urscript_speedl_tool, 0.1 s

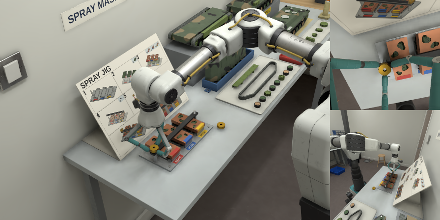R -83 914 939, 1 100 0, 99 -1 15, 32, tips 0 -22 167, 20 11 167, -20 11 167. Base. Camera 1745, -3 61 79, 100 5 0

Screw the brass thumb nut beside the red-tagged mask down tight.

speedl(in_tool([0.000, 0.000, 0.000, 0.00, 0.00, -0.22]), a=5)
rq_move(217)
set_thumb([0.000, 0.000, 0.000])
set_index([-0.009, -0.004, -0.001])
set_middle([0.010, 0.003, 0.000])
set_base([0.000, 0.000, 0.00])
